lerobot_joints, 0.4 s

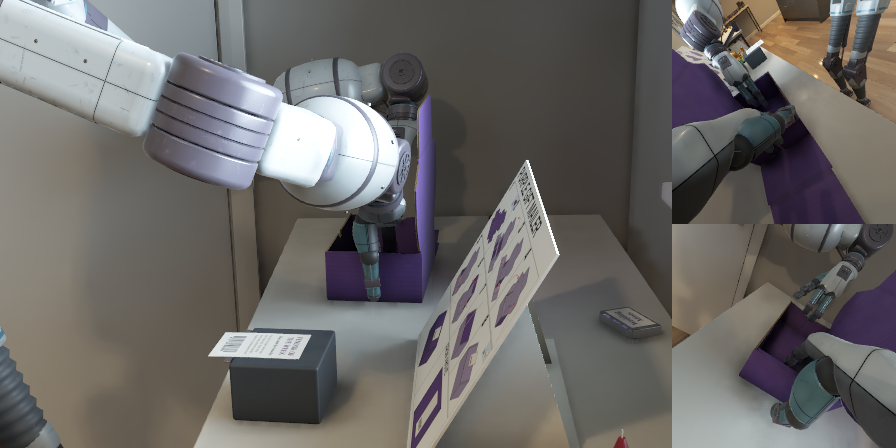R joints 85 20 -100 90 80 -38 -15, 599 175 34, 0 0 -100, 9 100 0, 60, tips 22 28 154, 29 126 155, 5 92 154. L joints 39 45 -12 83 74 -101 -88, 618 471 72, 3 17 -99, 11 98 17, 0, tips 83 -118 98, 33 -100 129, 7 -105 138. Torso joints 533. Base. Camera 671 -1273 543, -9 96 -27, 100 8 -4
{"right_j1.pos": 85.3, "right_j2.pos": 19.6, "right_j3.pos": -100.0, "right_j4.pos": 90.2, "right_j5.pos": 80.3, "right_j6.pos": -38.0, "right_j7.pos": -15.3, "right_grip.pos": 51, "right_thumb_x.pos": 21.8, "right_thumb_y.pos": 28.1, "right_thumb_z.pos": 153.5, "right_index_x.pos": 29.4, "right_index_y.pos": 125.8, "right_index_z.pos": 154.8, "right_middle_x.pos": 5.4, "right_middle_y.pos": 91.8, "right_middle_z.pos": 154.5, "left_j1.pos": 39.3, "left_j2.pos": 44.9, "left_j3.pos": -11.7, "left_j4.pos": 82.7, "left_j5.pos": 74.5, "left_j6.pos": -101.0, "left_j7.pos": -88.1, "left_grip.pos": 0, "left_thumb_x.pos": 83.4, "left_thumb_y.pos": -117.9, "left_thumb_z.pos": 98.3, "left_index_x.pos": 33.5, "left_index_y.pos": -100.4, "left_index_z.pos": 129.4, "left_middle_x.pos": 6.7, "left_middle_y.pos": -104.5, "left_middle_z.pos": 137.9, "t1.pos": 533.5, "forward.pos": 0.0, "left.pos": 0.0, "turn_left.pos": 0.0}

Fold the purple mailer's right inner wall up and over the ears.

{"right_j1.pos": 85.1, "right_j2.pos": 19.6, "right_j3.pos": -100.0, "right_j4.pos": 89.7, "right_j5.pos": 80.5, "right_j6.pos": -37.9, "right_j7.pos": -15.7, "right_grip.pos": 48, "right_thumb_x.pos": 20.9, "right_thumb_y.pos": 31.1, "right_thumb_z.pos": 153.5, "right_index_x.pos": 30.3, "right_index_y.pos": 127.3, "right_index_z.pos": 154.5, "right_middle_x.pos": 6.3, "right_middle_y.pos": 92.1, "right_middle_z.pos": 154.5, "left_j1.pos": 39.4, "left_j2.pos": 44.7, "left_j3.pos": -12.7, "left_j4.pos": 82.7, "left_j5.pos": 72.5, "left_j6.pos": -100.2, "left_j7.pos": -87.5, "left_grip.pos": 0, "left_thumb_x.pos": 83.2, "left_thumb_y.pos": -118.3, "left_thumb_z.pos": 98.4, "left_index_x.pos": 33.6, "left_index_y.pos": -100.7, "left_index_z.pos": 130.3, "left_middle_x.pos": 5.7, "left_middle_y.pos": -105.5, "left_middle_z.pos": 137.9, "t1.pos": 532.7, "forward.pos": 0.0, "left.pos": 0.0, "turn_left.pos": 0.0}
